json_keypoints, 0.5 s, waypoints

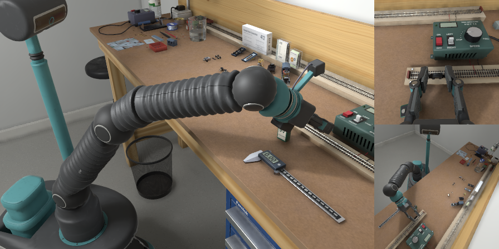R 793 32 954, 57 57 -59, 71 -70 0, 33. Camera 721 -636 1359, -29 79 -54, 95 30 -6
{"arm": {"points": [724.5, -36.4, 1024.7, 773.9, 51.0, 953.9, 811.4, 13.8, 953.9]}}

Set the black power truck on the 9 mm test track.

{"arm": {"points": [733.8, -30.9, 1010.2, 787.3, 53.8, 940.2, 819.9, 20.7, 940.5]}}
